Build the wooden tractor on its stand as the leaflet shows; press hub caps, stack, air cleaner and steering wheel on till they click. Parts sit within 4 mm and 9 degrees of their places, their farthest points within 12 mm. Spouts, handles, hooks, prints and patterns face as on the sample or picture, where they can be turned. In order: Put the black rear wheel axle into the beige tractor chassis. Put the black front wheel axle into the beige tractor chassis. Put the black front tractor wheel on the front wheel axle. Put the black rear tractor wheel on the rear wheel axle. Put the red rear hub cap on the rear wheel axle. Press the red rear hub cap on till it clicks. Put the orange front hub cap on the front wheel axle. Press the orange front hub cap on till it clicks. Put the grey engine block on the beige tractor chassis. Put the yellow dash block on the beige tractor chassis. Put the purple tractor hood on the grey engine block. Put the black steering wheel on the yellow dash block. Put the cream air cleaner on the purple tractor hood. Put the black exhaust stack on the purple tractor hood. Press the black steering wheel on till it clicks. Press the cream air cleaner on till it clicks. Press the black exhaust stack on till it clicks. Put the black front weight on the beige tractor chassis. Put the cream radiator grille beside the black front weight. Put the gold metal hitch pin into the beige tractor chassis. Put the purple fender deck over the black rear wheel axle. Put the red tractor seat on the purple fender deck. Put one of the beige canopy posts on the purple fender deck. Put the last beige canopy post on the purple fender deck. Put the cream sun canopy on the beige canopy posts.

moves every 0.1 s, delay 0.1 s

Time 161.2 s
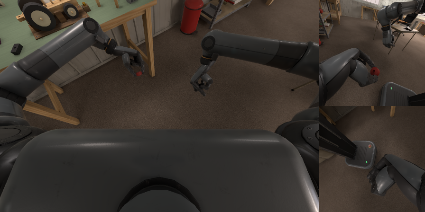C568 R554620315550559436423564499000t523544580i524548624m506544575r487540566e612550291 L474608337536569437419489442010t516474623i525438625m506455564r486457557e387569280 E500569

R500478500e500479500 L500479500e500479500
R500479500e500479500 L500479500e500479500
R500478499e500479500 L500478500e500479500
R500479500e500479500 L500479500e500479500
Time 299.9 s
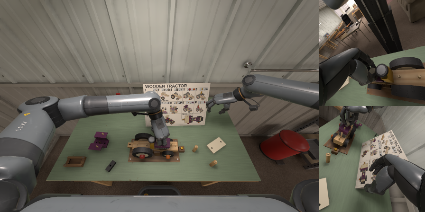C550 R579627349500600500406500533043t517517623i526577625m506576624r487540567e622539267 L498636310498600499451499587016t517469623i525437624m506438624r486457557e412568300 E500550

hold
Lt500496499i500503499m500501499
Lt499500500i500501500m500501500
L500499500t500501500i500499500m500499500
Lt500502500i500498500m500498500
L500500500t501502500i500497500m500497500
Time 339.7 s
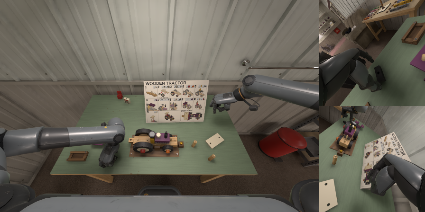C550 R580627349500600500406500533000t524544581i523547624m506544575r487540567e623540267 L433663292497600500537502593047t517497624i527410625m506456575r487460567e385569274 E500550

L500508499
L500512499t500499500i500501500
L500515500t499500500
L500516500t500493500i500507500m500500498r500500498
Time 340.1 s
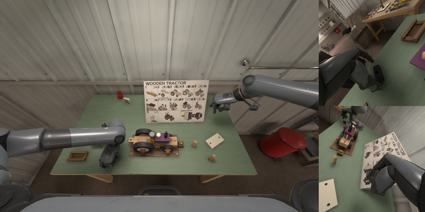C550 R580627349500600500406500533000t524544581i523547624m506544575r487540567e623540267 L433666292497600500537502593047t517497624i527411625m506456575r487460567e386571274 E500550

L500513500t500498500i500502500m500500499r500500499
L500508500t501495500i500505500m500500499
Lt500501500i500498500m500500501r500500501
Lt500497500i500504500m500500501
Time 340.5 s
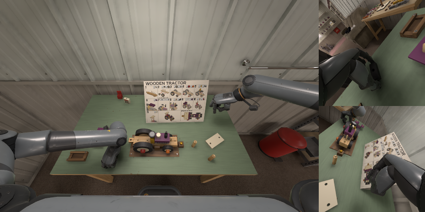C550 R580627349500600500406500533000t524544581i523547624m506544575r487540567e623540267 L433671292497600500537502593041t517493624i527415625m506456574r487460566e387574274 E500550

Lt500502500i500498500
Lt500497500i500504500
Lt500492500i500504500
Lt500491500i499509500
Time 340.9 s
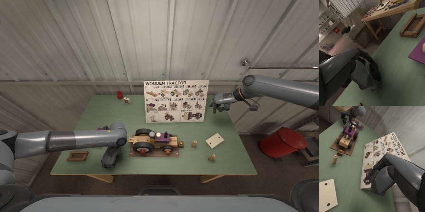C550 R580627349500600500406500533000t524544581i523547624m506544575r487540567e623540267 L433671293497600500537501593038t517492624i527418625m506456575r487460567e387574274 E500550

Lt500491500i500504500
Lt500502500
Lt500494500i499508499m500500499r500500499
Lt501486499i499515497m500500497r500500497
Lt501480498i498519496
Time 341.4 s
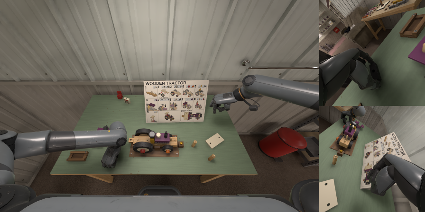C550 R580627349500600500406500533000t524544581i523547624m506544575r487540567e623540267 L433671293497600500537501593034t517490624i526423625m506456574r487460565e387574274 E500550

Li499517496m500500497r500500497
Lt502478497i499519496m500500497r500500497
Lt502479497m500500497r500500497
L500498499m500500497r500500497
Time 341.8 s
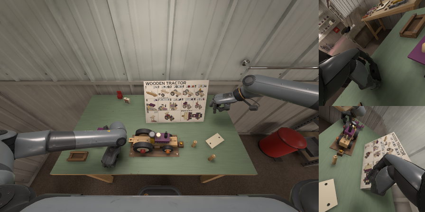C550 R580627349500600500406500533000t524544581i523547624m506544575r487540567e623540267 L433671293497600500537501593033t516490624i526424625m506456570r487460561e387574274 E500550

L501494499
L502488500t504479497m500500497r500499497
L509481499
L520474498499500501500m500500497r500499498
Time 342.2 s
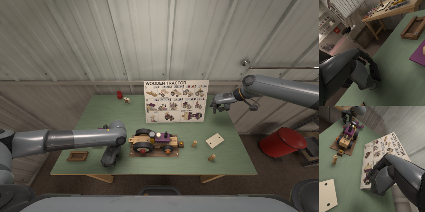C550 R580627349500600500406500533000t524544581i523547624m506544575r487540567e623540267 L434666292497600500537501593033t515489624i526423625m506456566r487459558e387572274 E500550

L530469496
L537466496499499500500
L540465496499498500500m500499499r500499499e513498519
L542465497498498500500
